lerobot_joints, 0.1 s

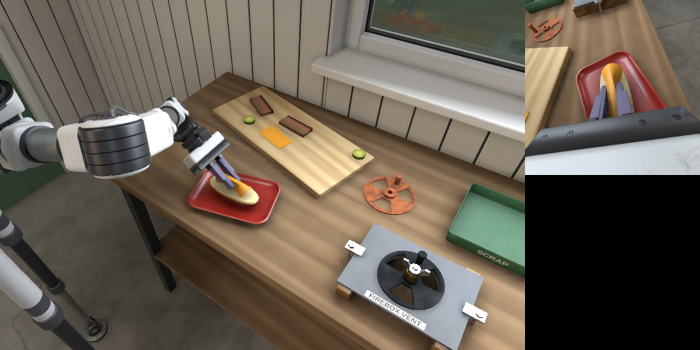R joints 73 110 -111 133 -124 98 139, 621 -243 60, 19 -74 -64, -97 -24 -1, 14. Torso joints 585. Base. Camera 260 -801 746, 45 54 -71, 75 -66 -3
{"j1.pos": 72.9, "j2.pos": 109.9, "j3.pos": -111.1, "j4.pos": 132.7, "j5.pos": -124.1, "j6.pos": 98.1, "j7.pos": 139.1, "grip.pos": 13, "t1.pos": 584.6, "forward.pos": 0.0, "left.pos": 0.0, "turn_left.pos": 0.0}

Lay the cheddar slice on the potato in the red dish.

{"j1.pos": 72.6, "j2.pos": 109.3, "j3.pos": -111.8, "j4.pos": 132.5, "j5.pos": -124.7, "j6.pos": 98.1, "j7.pos": 139.4, "grip.pos": 49, "t1.pos": 584.7, "forward.pos": 0.0, "left.pos": 0.0, "turn_left.pos": 0.0}
